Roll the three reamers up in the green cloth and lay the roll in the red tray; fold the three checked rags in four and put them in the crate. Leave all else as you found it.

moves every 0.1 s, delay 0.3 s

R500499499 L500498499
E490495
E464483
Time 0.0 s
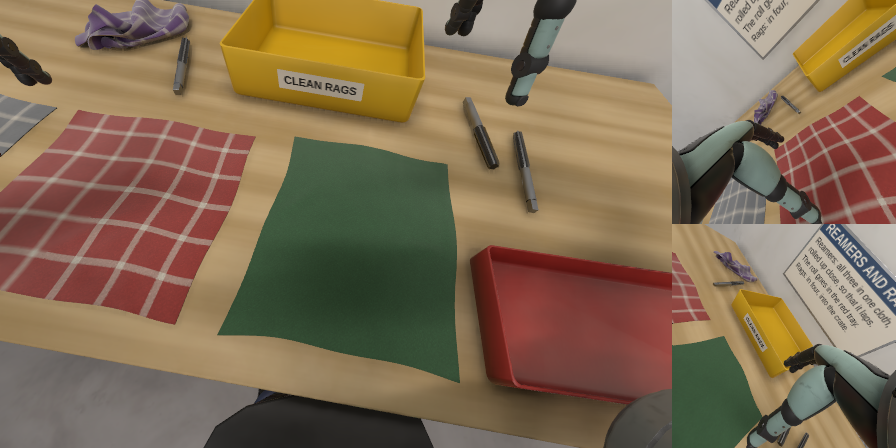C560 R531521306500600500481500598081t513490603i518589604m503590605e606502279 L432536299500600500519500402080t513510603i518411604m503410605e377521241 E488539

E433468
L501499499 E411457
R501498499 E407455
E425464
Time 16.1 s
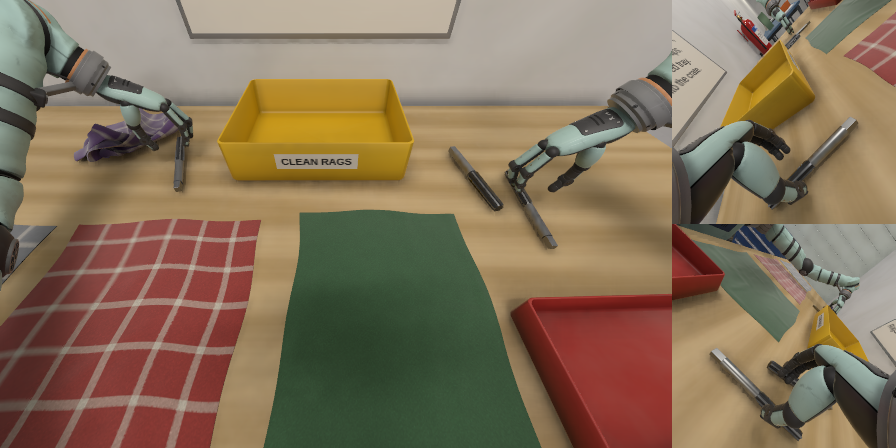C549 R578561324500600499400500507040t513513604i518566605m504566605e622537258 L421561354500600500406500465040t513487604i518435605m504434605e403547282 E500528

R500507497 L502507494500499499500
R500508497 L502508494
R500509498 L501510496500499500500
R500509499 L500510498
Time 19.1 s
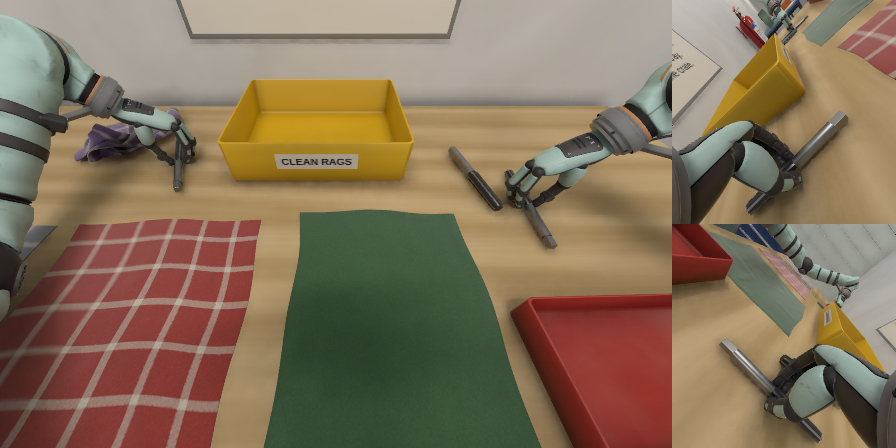C549 R578569323500600499400500507015t513521604i518548606m504549605e623540257 L422569352500600500407500464013t513475604i517449605m504448605e400554280 E500528

R500499499t503526489
Rt503526489i500482492m501492497
Ri503482492
hold
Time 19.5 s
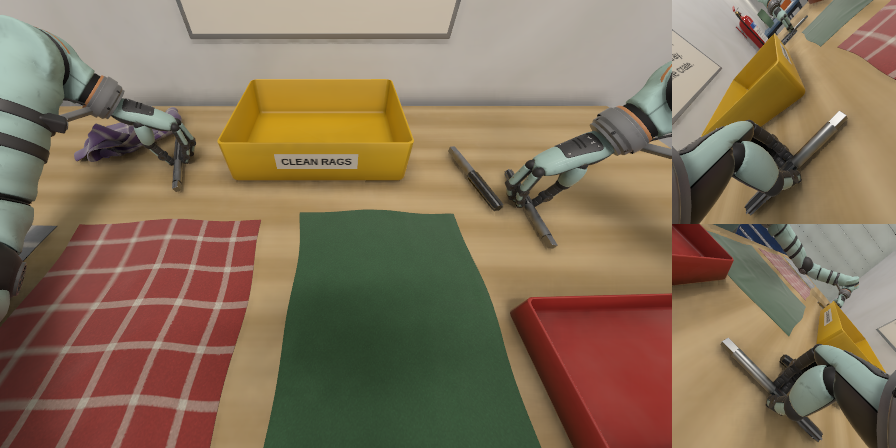C549 R578569323500600499400500507010t513525604i516547605m503548604e623540257 L422569352500600500407500464011t513474604i517451605m503450604e400554280 E500528

hold
R500496499 L500496499
R500494499 L500493499
R500492499 L500491498
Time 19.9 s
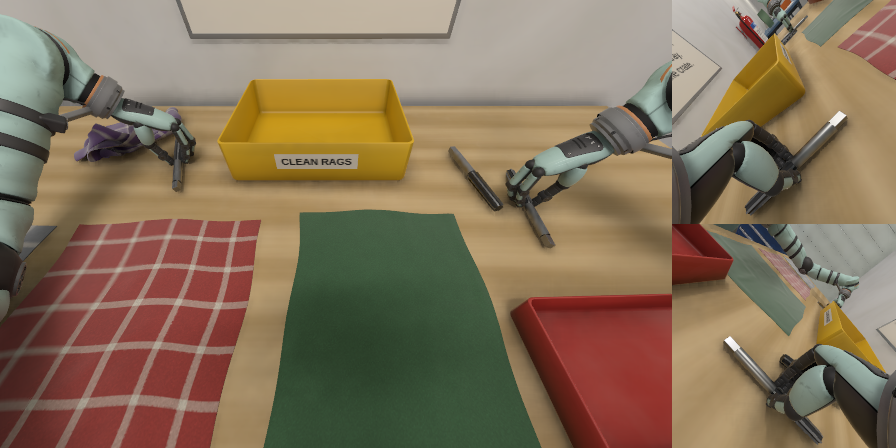C549 R578569323500600499400500507009t513526604i516547605m504547604e623540257 L422569352500600500407500464011t513474604i517451605m503450604e400554280 E500528

R500491498 L500491497
R500491498 L500491498
R499490498500501500500 L500490498
R496482496500504501500 L500485497
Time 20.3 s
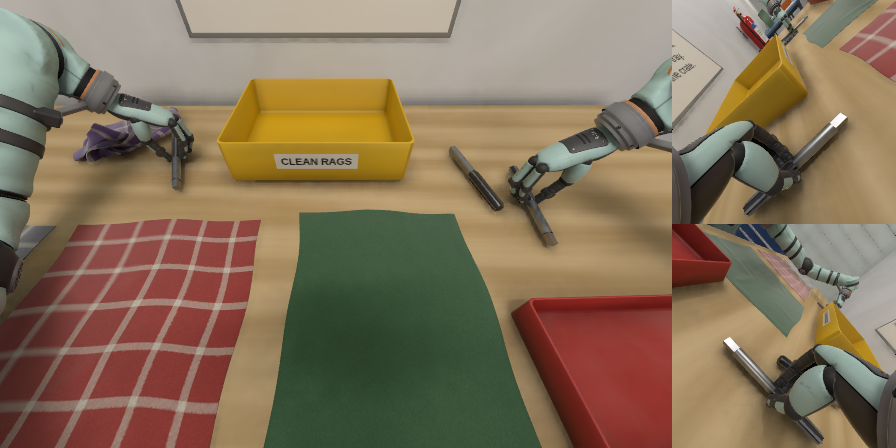C550 R578567323500600499400500507009t513526604i515547605m504547604e623539257 L422567352500600500407500464011t513474604i516451605m503450604e400553280 E500528

R492474493501507501500 L500480494500499500500
R487477489501510500500 L501476490500498500500e501493502
R483484487500513500500 L500475488500498500500
R480491488500515500500 L501480485500494500500
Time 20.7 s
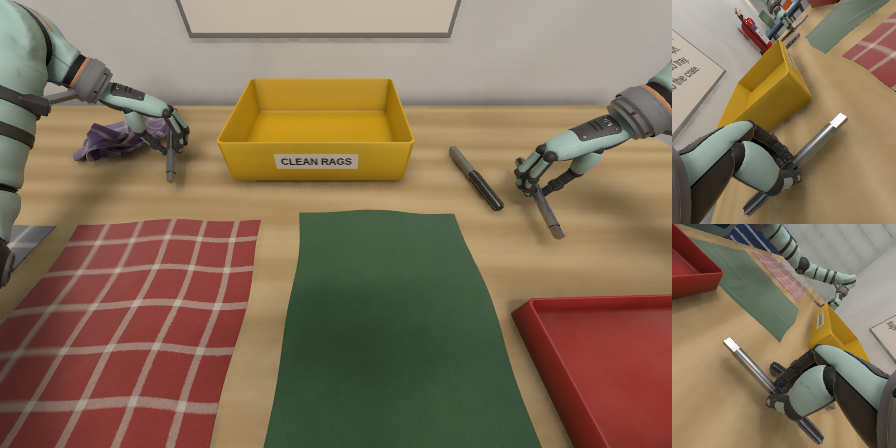C550 R577562323500600499400500510009t513526604i515547605m504547604e623537256 L422563351500600500407500464011t513474604i516451605m503450604e400550280 E500528

R478495488500516500500t501526489 L503485481500490500500
R476496487500516501500 L504489476500489499500
R474496487500516501500 L506490472500489499500
R473497487500516500500 L508491470499489499500
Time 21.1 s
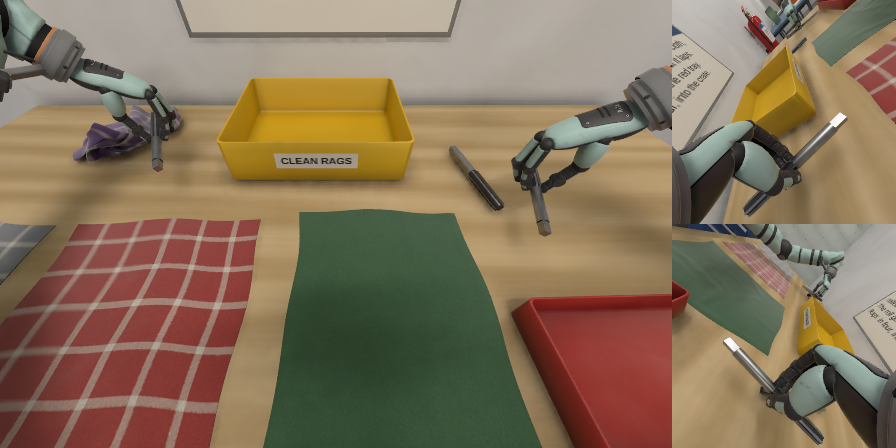C550 R569555318500600500405500532009t513526604i515547605m504547604e625533252 L423553346499600500410500456010t513474604i516451605m503450604e397548278 E500528

R473498487500516500500 L509492470499489499500
R473498487500516501500 L510494472499489500500t502474489
R473497487500516501500 L511495473499489500500
R474497487500516501500 L510496477500489499500e490500488
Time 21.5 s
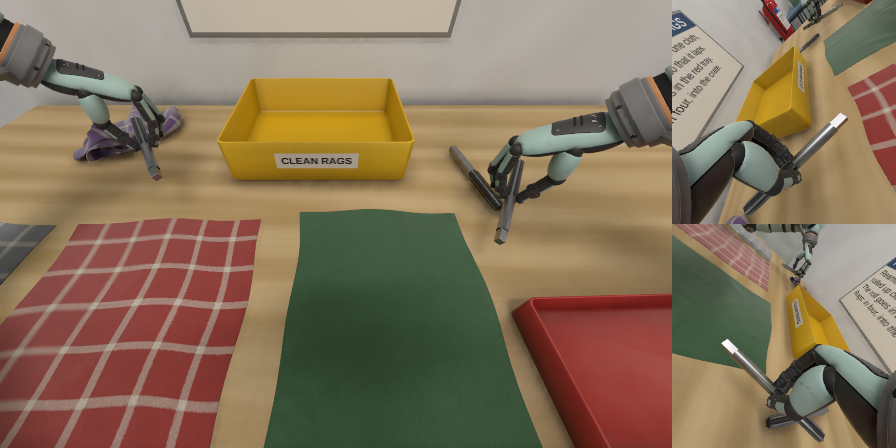C550 R559555313501600500414500552009t512526604i515547605m504547604e626530249 L425550336500600501418500443010t513474604i516451605m503450604e387550269 E500528

R474498487500516500500 L510497480500489499500e493501491
R475498487500516500500 L511498482499489499500
R476498487500516501500 L511498484500489499500
R477500487499516501500 L512498485500489500500
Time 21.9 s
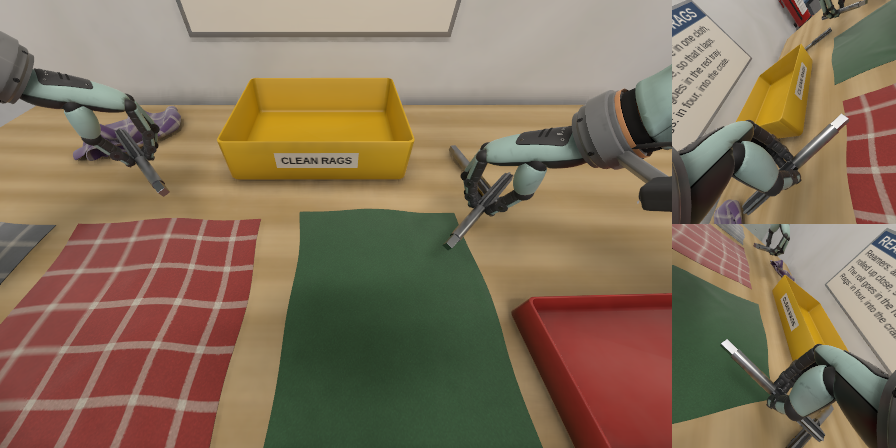C550 R545554307500600500432500573009t512526604i515547605m504547604e624528253 L431548323500600501430500428010t512474604i516451605m503450604e380548262 E500528

R478501487500516500500 L513498485499489500500
R478503487500516500500 L513498486500489500500
R478505487500517501500 L514498487500489499500
R479506487500517501500 L515498488500489499500
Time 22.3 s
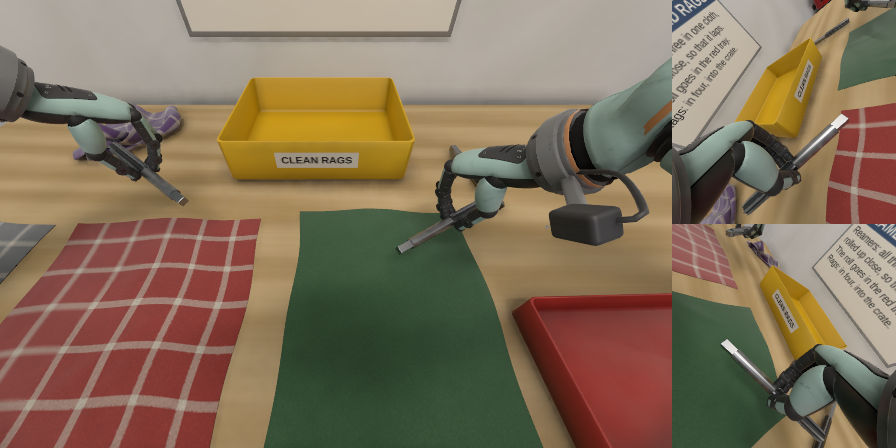C550 R536555302500600500449500586009t512526604i515547605m504547604e618525261 L435548317500600500442500419010t512474604i516451605m503450604e377546258 E500528

R479507487500516500500 L515499489500489500500
R479508487500516500500 L516499490500489500500
R480508487500516501500 L516499491500489499500
R485507489500513501500 L514499493500492499500
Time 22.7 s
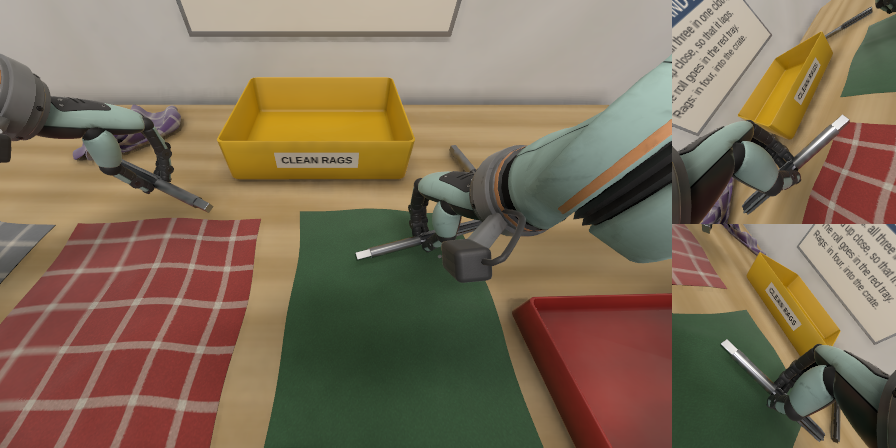C550 R525558296500600500476500597009t512526604i515547605m504547604e607520271 L442548312500600500459500409010t512473604i516451605m503450604e377540257 E500528

R490504492500509500500 L510498496500494500500
R495501495 L506498498
hold
hold
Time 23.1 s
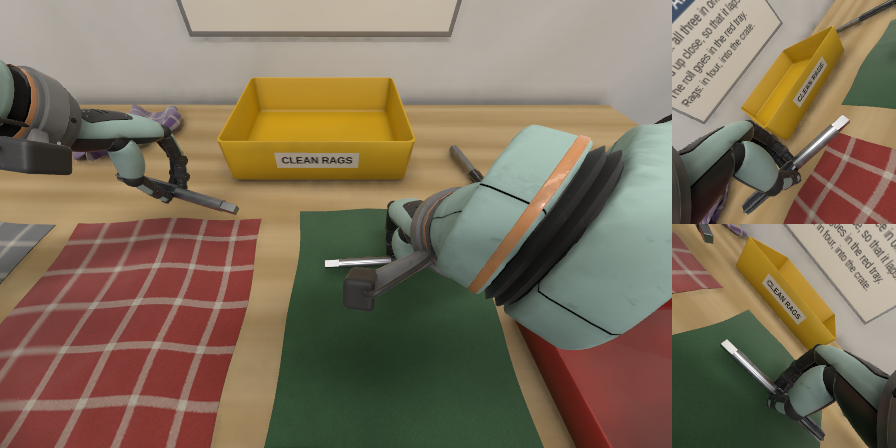C550 R518562292500600500496500600009t512526604i515547605m504547604e593512279 L448549309500600500472500404010t512473604i516451605m503450604e379536260 E500528

hold
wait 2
R501498499500501500500
hold
hold
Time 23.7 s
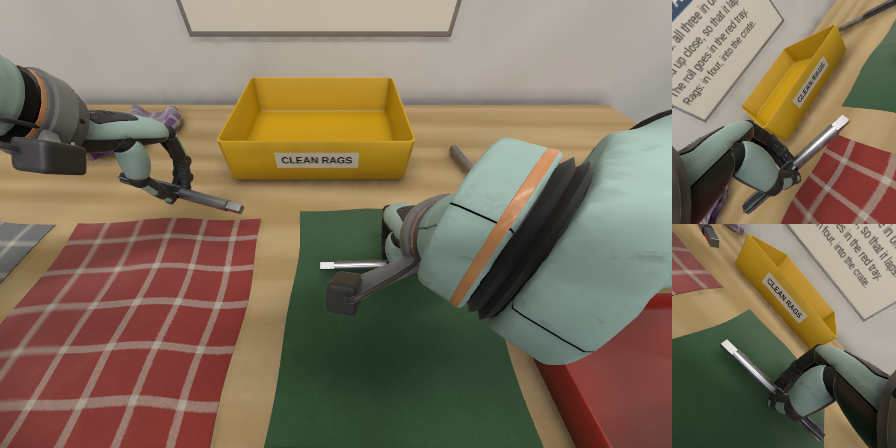C550 R516563291500600500499500600009t512526604i515547605m504547604e590511280 L449549309500600500475500403010t512473604i516451605m503450604e380535261 E500528

R501500498
R501502498
R501503498
R501504498500501500500
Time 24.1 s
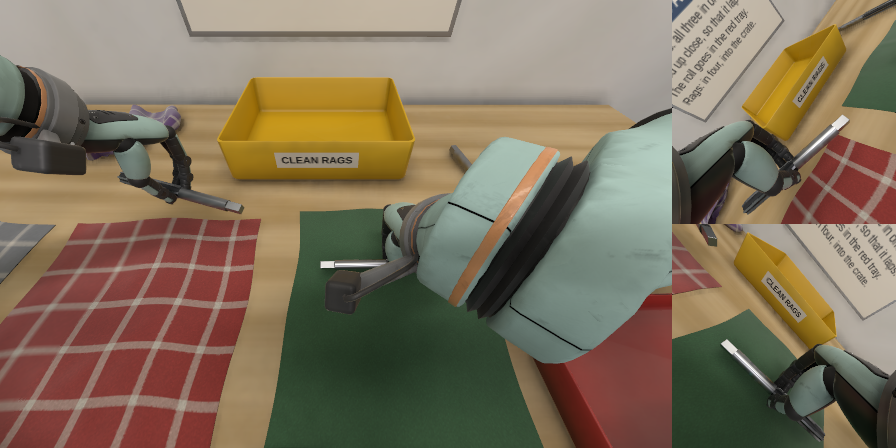C550 R516563291500600500500500600009t512526604i515547605m504547604e590511280 L449549309500600500475500403010t512473604i516451605m503450604e380535261 E500528

R501505498
R501505498500501500500
R501503498
R501501498
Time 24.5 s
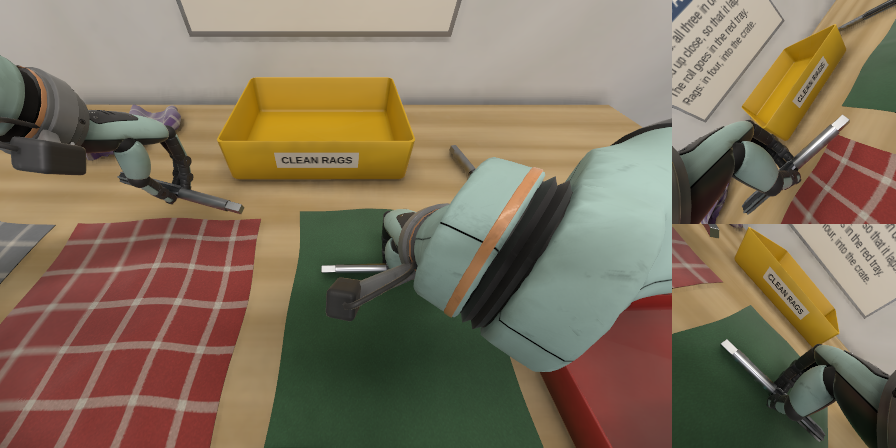C550 R517565291500600500501500600009t512526604i515547605m504547604e590512280 L449549309500600500475500403010t512473604i516451605m503450604e380535261 E500528

R501500498
Rt503526489m499492496
hold
hold
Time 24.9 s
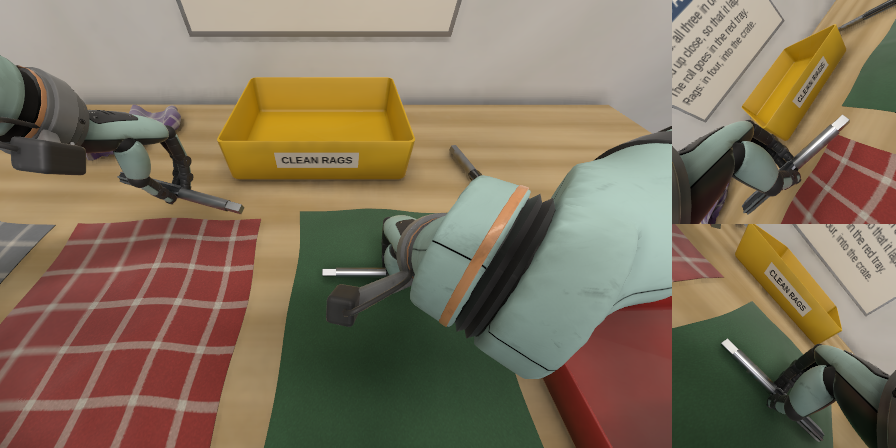C550 R517568291500600500501500600009t512526604i515547605m504547604e589513281 L449549309500600500475500403010t512473604i516451605m503450604e380535261 E500528

Rt501514496i501490496m501496498
Rt499500500i501500500m501500500
Rt500499500i500501500m501501500
Rt500499499i499502500m500502500 Lt503474488i500517493m501506498
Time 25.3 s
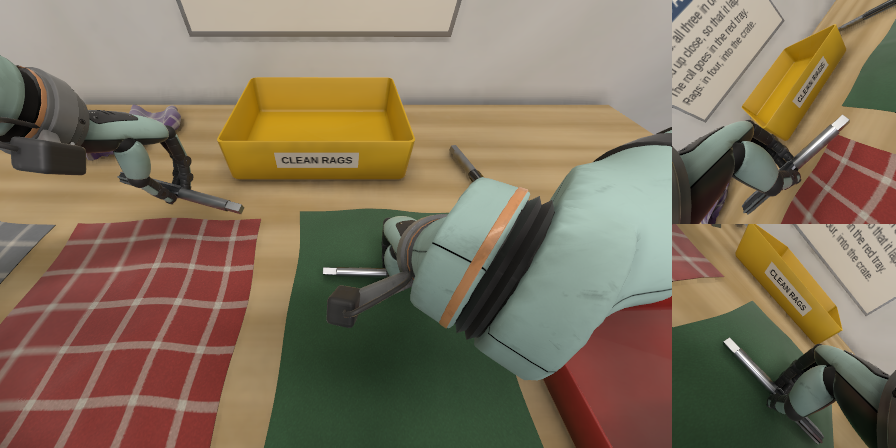C550 R517568291500600499501500600009t512526604i515547605m503547604e589513281 L449549309500600500475500403010t512473604i516451605m503450604e380535261 E500528

Rt500499500i499502500m500502500
Rt500498500i499503500m500503500
Rt501496500i501509500m500507500
Rt501498500i502508500m500507500 Li502519492m500507497
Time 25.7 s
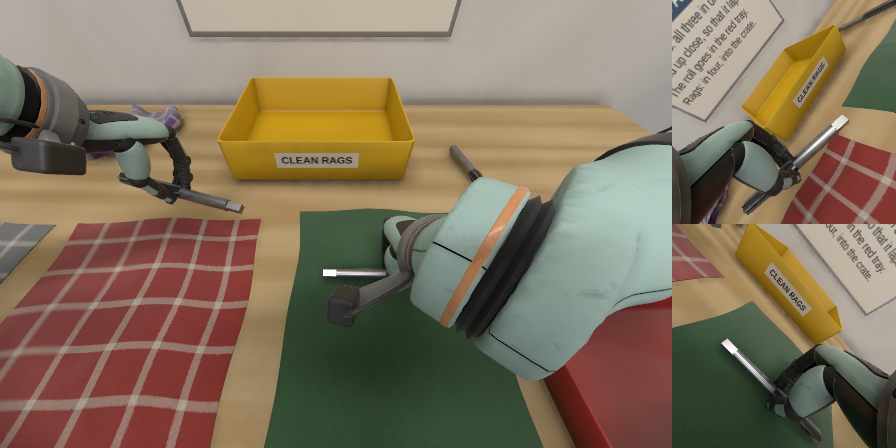C550 R517568291500600500501500600013t512523604i515549605m504549605e589513281 L449549309500600500475500403010t512473604i515451605m504450604e380535261 E500528

Ri502505500
Ri502502500
Li498516493m500508496
hold
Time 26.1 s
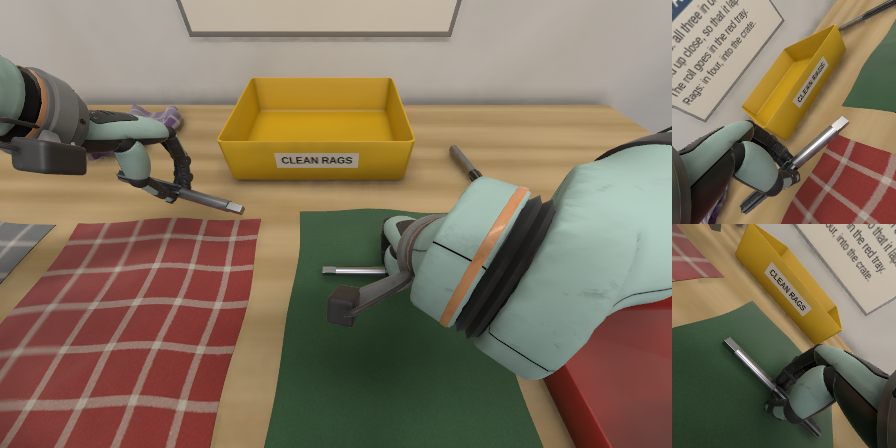C550 R517568291500600499502501600023t512521604i516557605m504556605e589513281 L449549309500600500475500403010t512473604i517450605m504449605e380535261 E500528

hold
R501494499 Lt506475489m500509496
R501489499
R500488499
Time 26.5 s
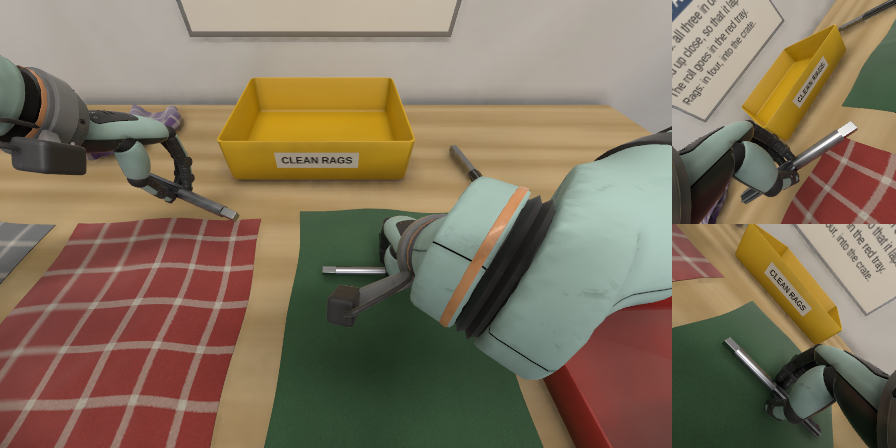C550 R517568291500600499501501600024t513521604i518558605m504557605e589513281 L449549309500600500475500403010t510472603i518451605m504448605e380535261 E500528

R501488499 L501497498
R507487502501496500500 L506498497500499500500
R513487505501492500500 L512498496500497500500
R519486508500488500500 L518499495500496500500
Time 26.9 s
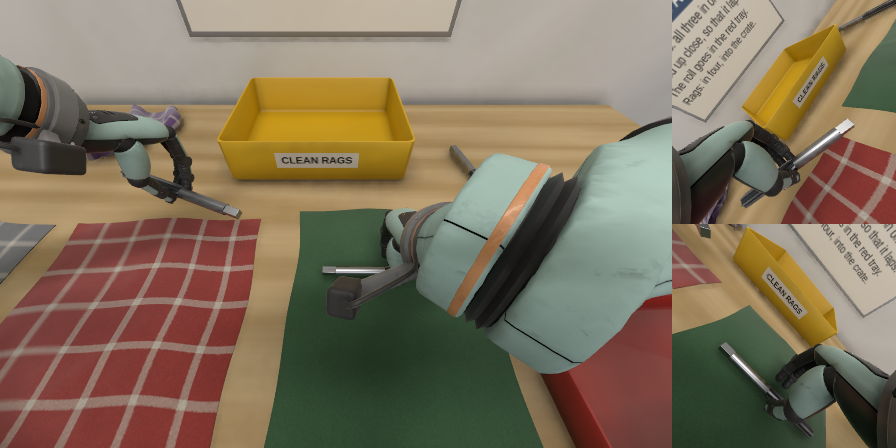C550 R517564291500600499501501600024t513521604i518558605m504557605e590511280 L449549309500600500475500403010t511473604i518451605m503449605e380535261 E500528

R523483510500486501500 L521499494500495500500
R523483511500485501500 L522499494500495500500
R522485511500485500500 L522499493500496500500
R521489512500484499500 L521500493500497500500e519497518
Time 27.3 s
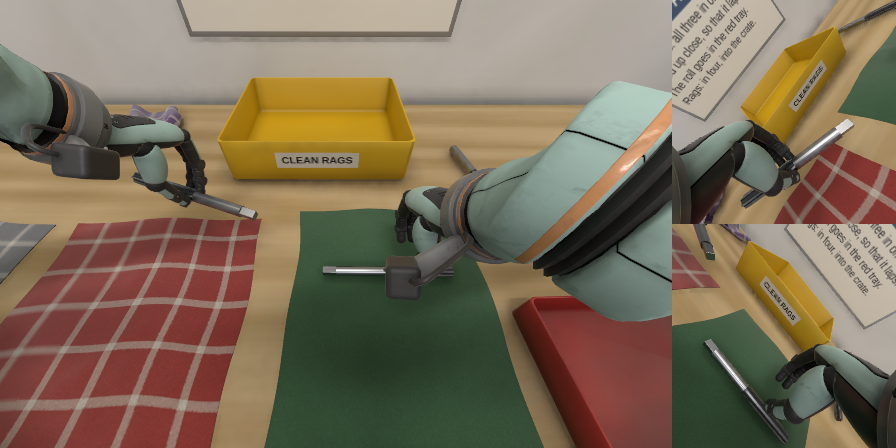C550 R523558294500600500487500599024t513521604i518558605m504557605e599513275 L455550307500600500480500402010t511473604i518451605m503449605e383533264 E500528

R521492513500484500500 L521501494500497500500t506475489
R521493513500485500500e519515483 L521501495500497499500
R521493512501485500500e516513485 L521501494500497499500
R520494512501484500500 L521501494500497500500
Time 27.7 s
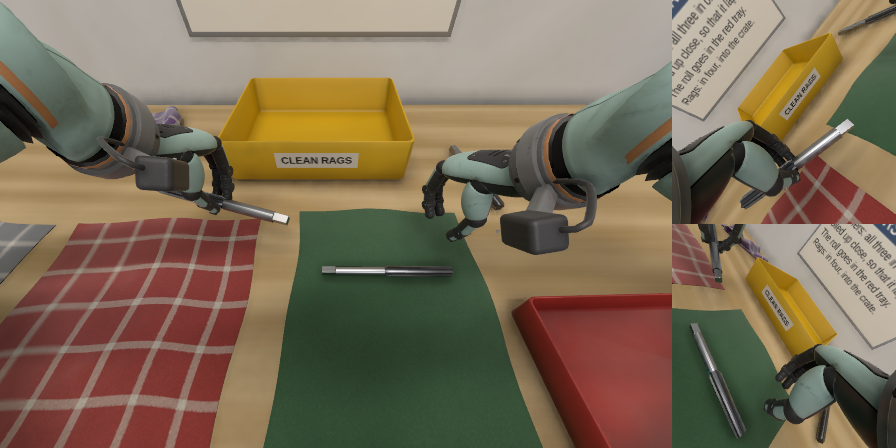C550 R533553300500600499464500593024t513521604i518558605m504557605e613520265 L464551305500600500486500401010t512473604i518451605m503449605e390530271 E500528

R521494513500484500500 L521501494500497500500
R521495514500484499500 L521501495500497500500
R520495514501484499500 L521501495500497500500
R519495514501485500500 L520502496500498500500
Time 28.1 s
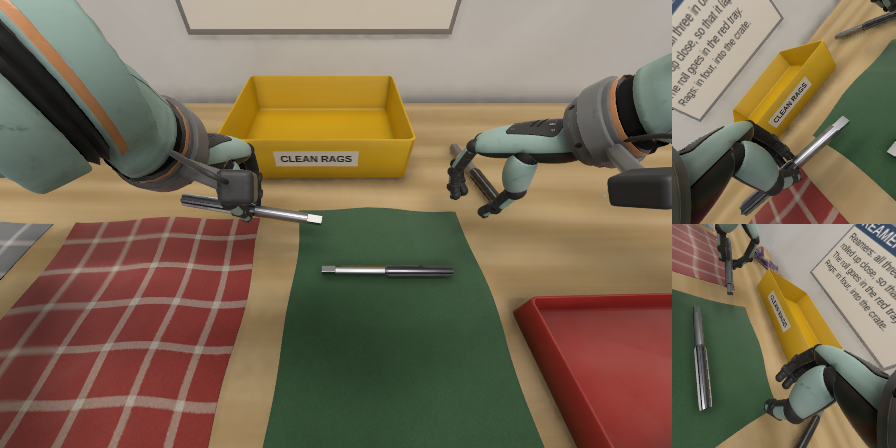C550 R542550306499600500443500582024t513521604i518558605m504557605e620524257 L474551303500600500490500400010t514473604i518451605m503450604e398526277 E500528

R518495515501485500500 L520502496500498499500
R516496515500484500500 L521502496500498499500e522500510
R514497515500484500500 L520502496e523503510
R512497515501485499500 L520503496501499500500
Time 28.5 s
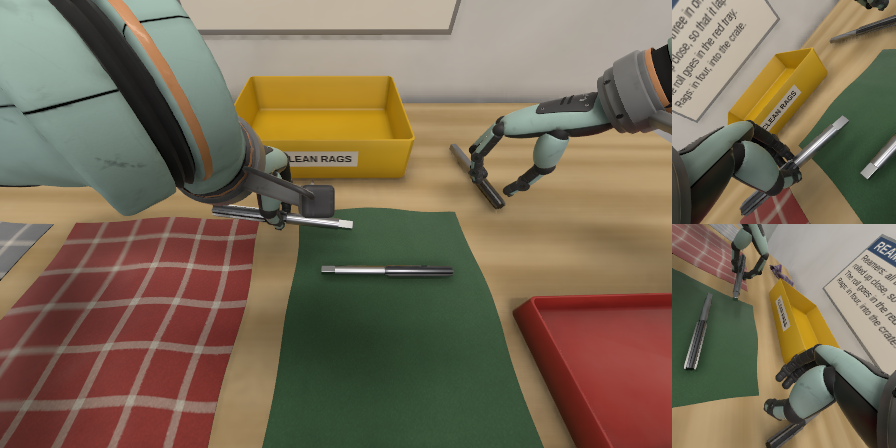C550 R551549313499600500425500566024t513521604i518558605m504557605e623527253 L483553301500600500495500400010t514473604i518451605m503450604e407521282 E500528

R511498515501485499500 L520504496
R508497516500485500500 L520502496500499499500
R505499515500485500500 L520502496
R504502516501485499500 L520503497t503475488i499517492m500506497
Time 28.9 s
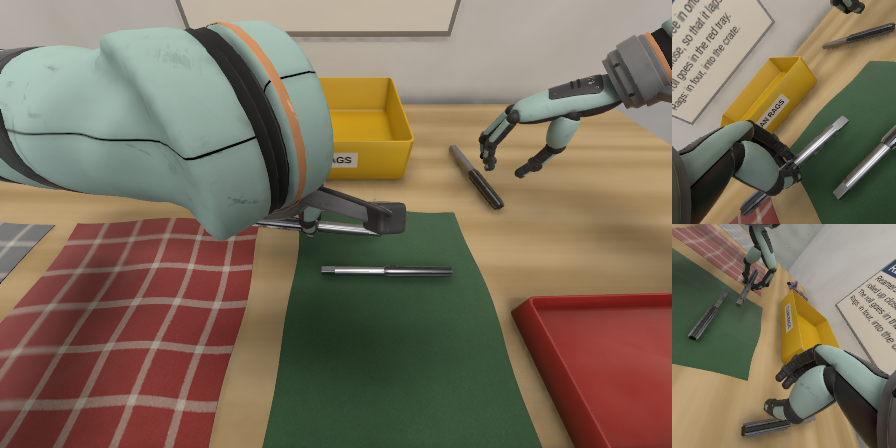C550 R557549319499600500412500548024t513521604i518558605m504557605e621530257 L492556301500600500497500400010t514473604i518451605m503450604e417521287 E500528

R504506517501485499500 L520503497501499500500
R503510518500485499500 L519503497e522506505
R503513518500485499500 L520503497500499499500
R501516518501485499500 L520504498
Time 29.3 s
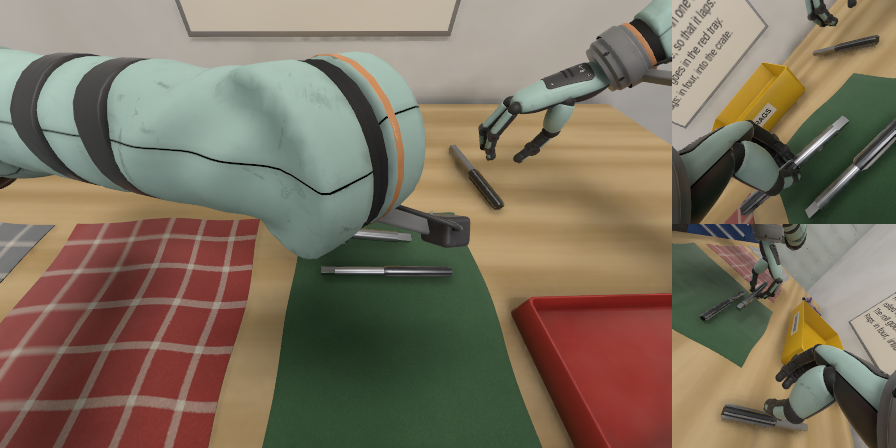C550 R561549328499600500403499523024t513521604i518558605m504557605e616534265 L502558299500600500498500400010t514473604i518451605m503450604e427519289 E500528

R501517518501485500500 L519504498500499499500
R500514515501488500500 L515503497
R499509510501492499500 L511501497
R499503504501496499500 L505499498
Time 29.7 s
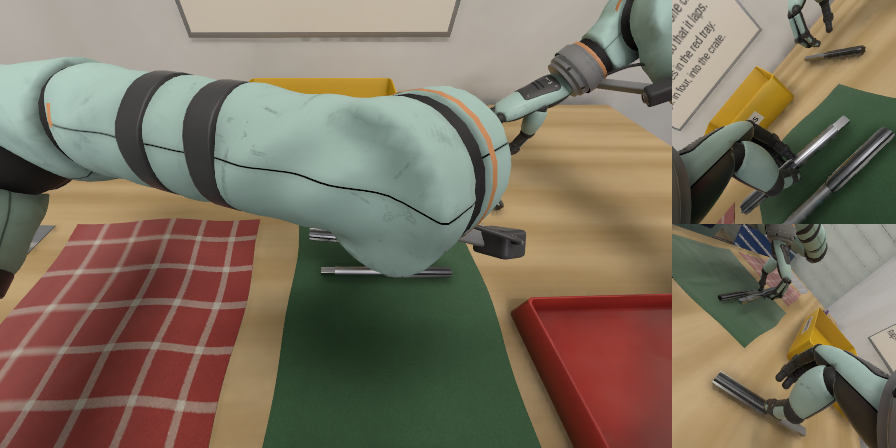C550 R562556336499600499400500502024t513521604i518558605m504557605e608537274 L511561299500600500500500400010t514473603i519450605m503450604e437520290 E500528

hold
hold
R499498498
hold
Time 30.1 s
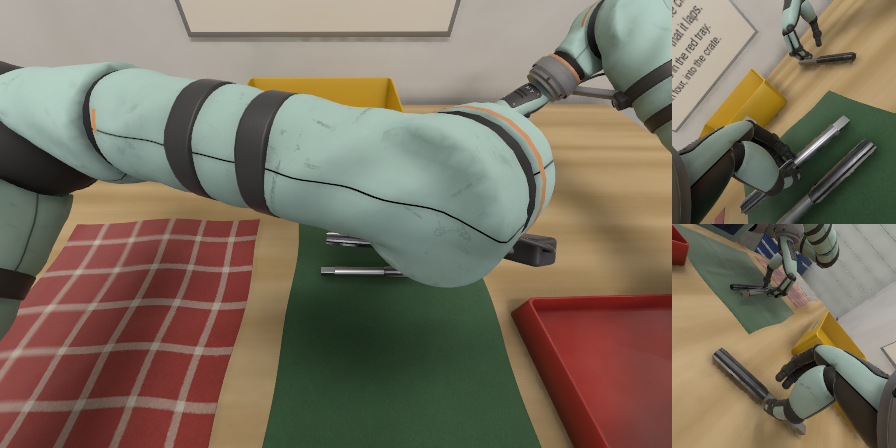C550 R562561341499600500401499488024t513521604i518558605m504557605e601539279 L516562299500600500500500400010t514473603i519450605m503450604e443520290 E500528

L498498499t502475489m501507497
hold
L498497499
hold
L499498499
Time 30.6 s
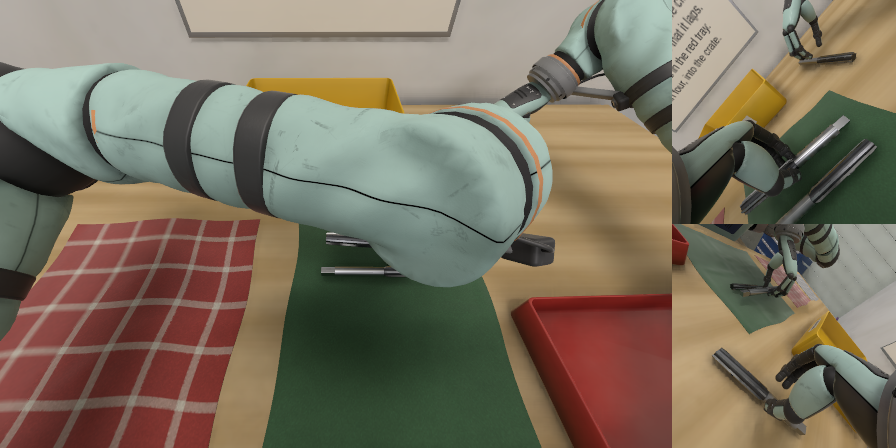C550 R562561341499600500401499489024t513521604i518558605m504557605e601539279 L516563299500600500500500400010t514473603i519450605m503450604e442520290 E500528

hold
R498499498500499500500t500494500i500506500m500507500 L499499499500499500500
R497501496 L498500500500498500500
R497503495500498500500 L498501500501496500500
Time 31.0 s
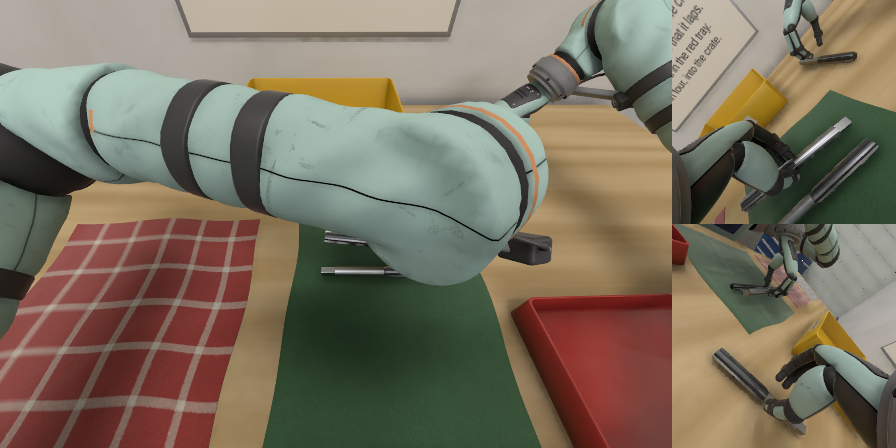C550 R562561341499600500401500489024t513521604i518558605m504557605e601539279 L515563299500600500500500400010t513473604i519451605m503450605e442520290 E500528

R497505495500497500500 L498502500501495500500
R497506496 L498503500500496500500
R498506498500499500500 L498503500500496500500
R499507499500499500500 L498503499500497500500
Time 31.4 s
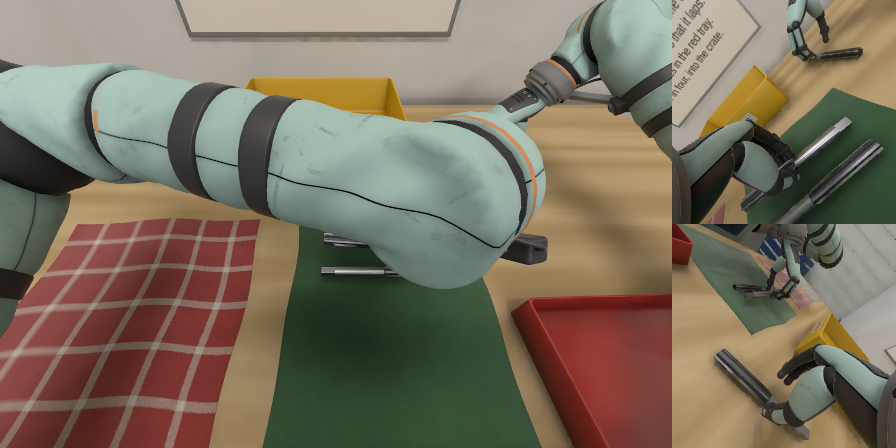C550 R561562340499600500401499486036t512515604i518563605m504564605e602540279 L515564299500600500505500400010t513473604i519451605m503450605e443520290 E500528

R499507498 L499504499
R499506498 L499504499
R499504499 L499502499
R499502499 Le500509502
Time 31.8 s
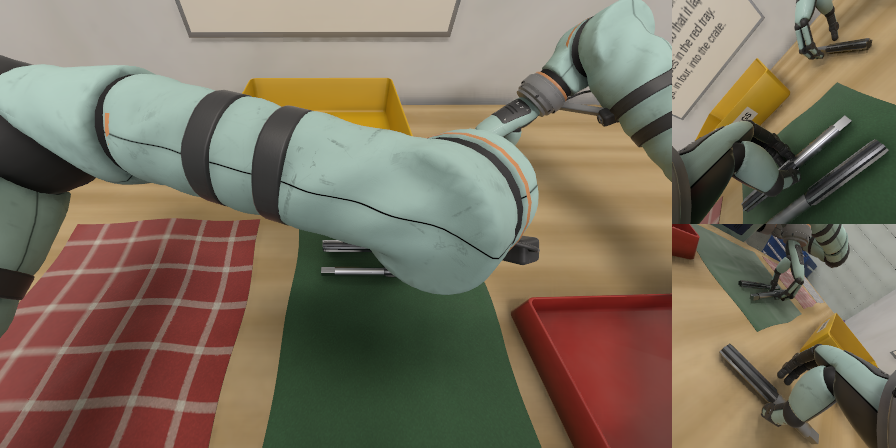C550 R561566340499600500401499484037t512515604i518564605m504564605e602542279 L515566300500600500510500400010t513473604i519451605m503449605e444519290 E500528

hold
hold
hold
hold
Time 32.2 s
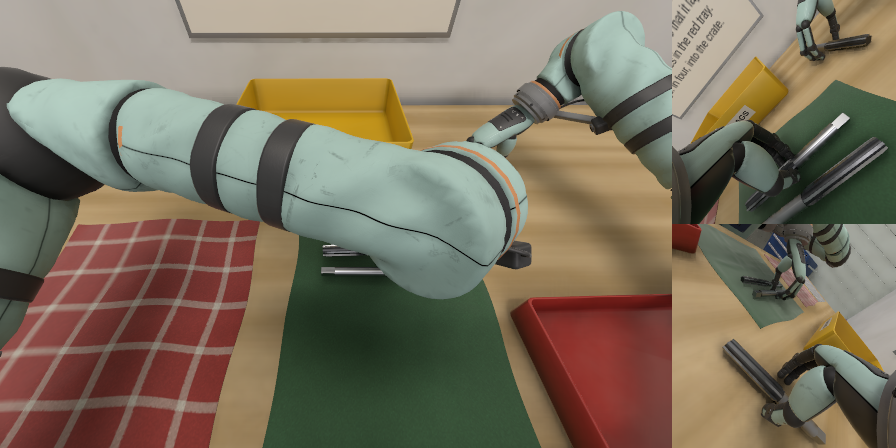C549 R561569340499600500401499484037t512515604i518564605m504564605e602544279 L515568300500600500510500400010t513473604i519451605m503449605e444521291 E500528

Rt500503500i500498500m500498500 L500499499t503481493i498513495m500506497
Rt500505500i500496500m500496500 Lt501493498i499504499m500502499
Ri500496500 Lt500501500i500499500m500499500
Rt500504500i500496500m500496500 Lt500501500i501499500m500499500
Rt500504500i500496500m500496500 Lt500501500i501499500m500498500
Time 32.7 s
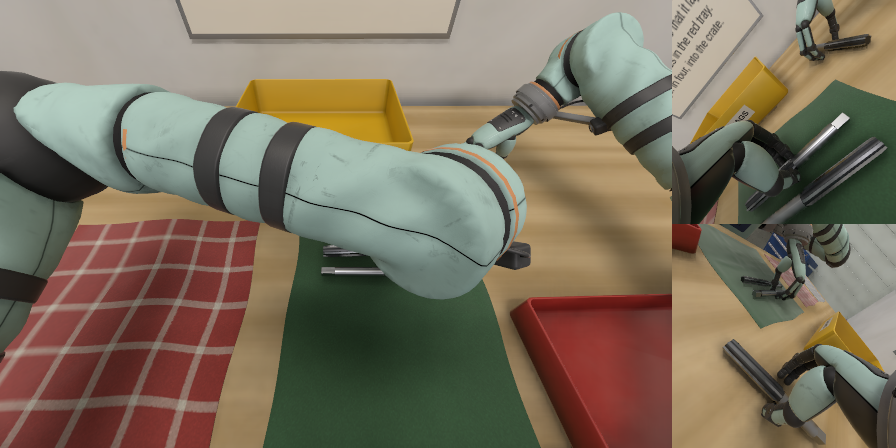C549 R561569340500600500401500484035t512515604i518563605m504563605e602544279 L515568300500600500510500400010t513473604i518451605m503449605e444522291 E500528

Ri500496500 Lt500502500i500498500m500498500
Rt500504500i500496500m500496500 Lt500504500i500494500m500496500
Rt500504500i500496500m500496500
Rt500505500i500496500 Li499496500
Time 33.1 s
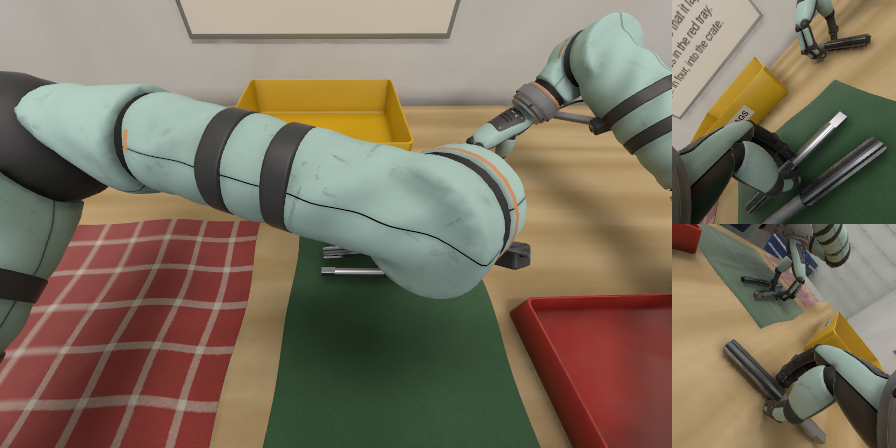C549 R561569340500600500401500484026t512519604i518557605m504558605e602544279 L515568300500600500510500400015t512475604i519448606m503447605e444522291 E500528

Rt500505500i500496500m500496500 Li499499500m500499500
Rt500501500i500496500m500496501
Ri500496500 Lt500500501
Ri500501500m500495500
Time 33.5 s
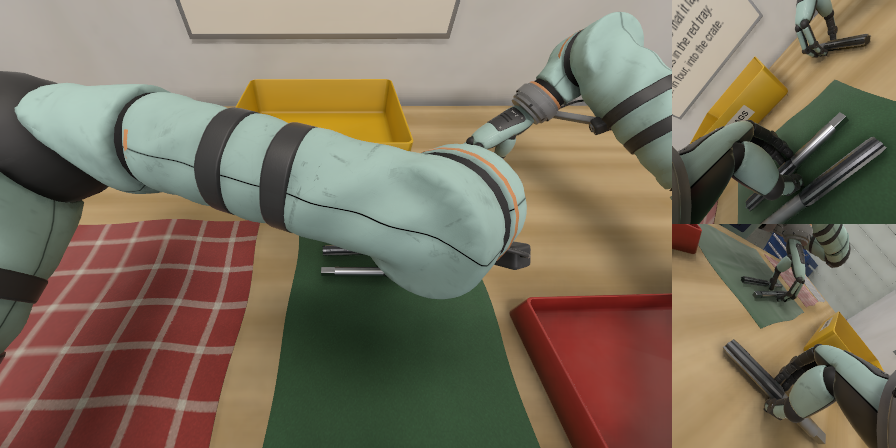C549 R561569340500600500401500484020t512521605i518553605m504554605e602544279 L515568300500600500510500400023t512478604i518443606m503444605e444522291 E500528

Rm500494500
Rt501507499i500496499m500498499
Rt502519495i499488496m500496497
Rt503528489i499483493m500492495
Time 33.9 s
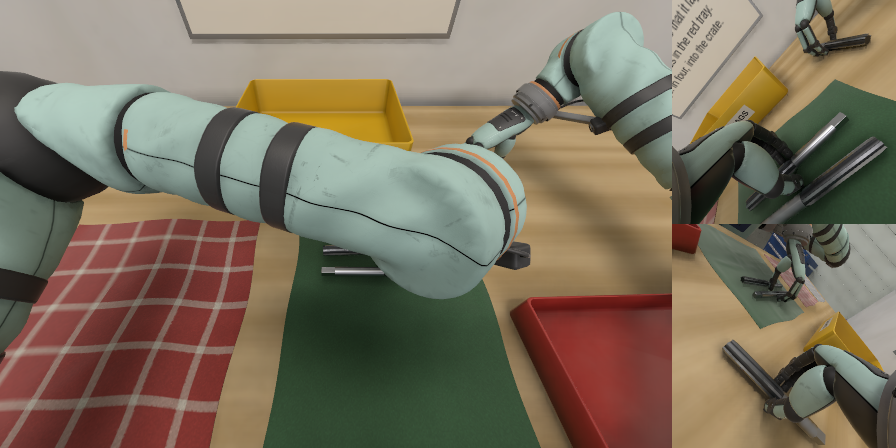C549 R561569340500600500401500484018t512520605i518551605m504550606e602544279 L515568300500600500510500400023t512479605i518443606m503443605e444522291 E500528

Rt503530488i499483492m500491495
Rm501491496
Rt502515493i500489495 L498498498
Rt503513494i500487494m500497499
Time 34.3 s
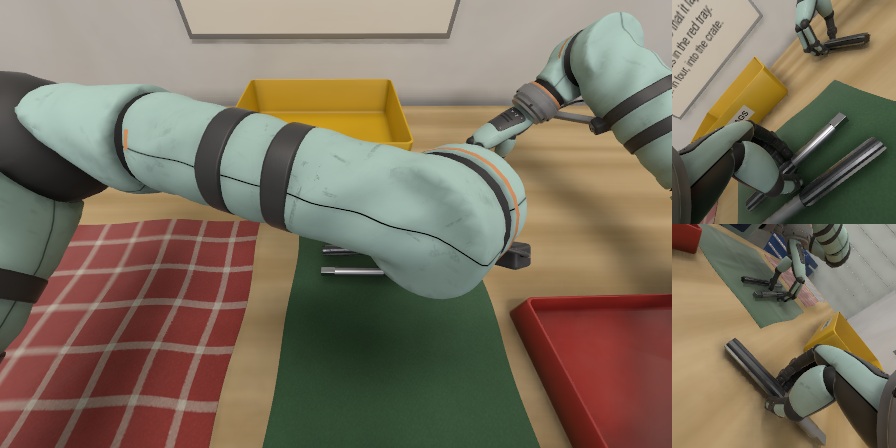C549 R561569340500600500401500484007t513527603i517546604m503547604e602544279 L515568300500600500510500400023t512479605i518443606m503443605e444522291 E500528

Rm500496499
Rt503514493i499487494m500495498
Rt504515493i500486494m500496499
hold
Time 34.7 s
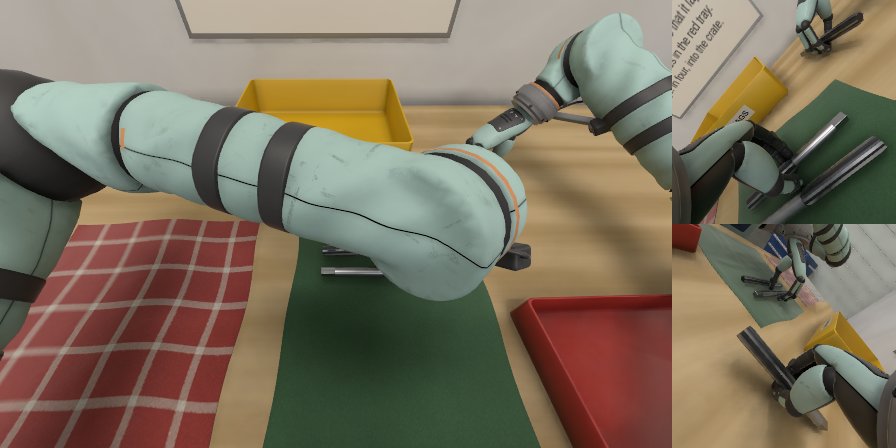C549 R561569340499600500401499484000t512537601i517543603m504542602e602544279 L515568300500600500510500400023t512479605i518443606m503443605e444521291 E500528

R498497498t503516493i500485493m500496498
Rt503517493m500495498
R498497498t503517492
Rt504517492i498486493m501495498
